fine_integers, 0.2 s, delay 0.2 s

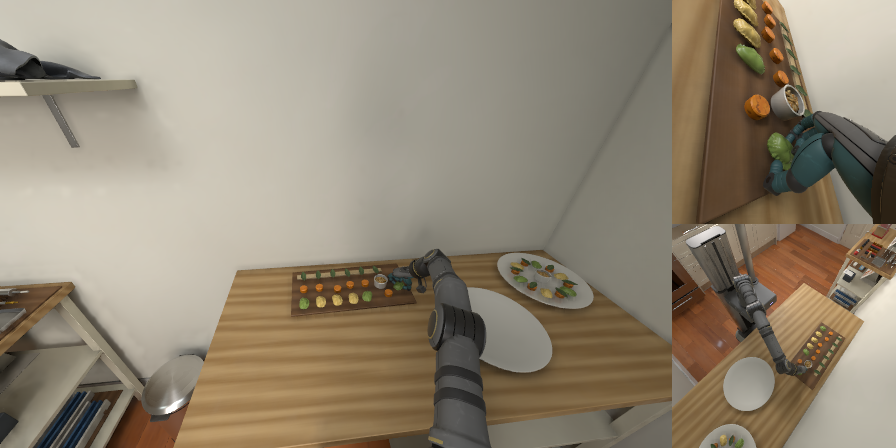R 661 -150 7, 10 -10 -99, 69 72 0, 15, tips 14 20 91, 14 59 92, 5 37 62. Base. Camera 30 150 689, 85 -8 -52, -9 -100 0
66057,-15023,699,11217,27897,-851,1542,1428,2004,9073,1435,5929,9158,487,3683,6199,0,0,0

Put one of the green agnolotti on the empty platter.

64736,-16394,4282,12066,27564,-920,1386,1337,2027,8971,1414,5655,9071,488,3683,5899,10,12,-1
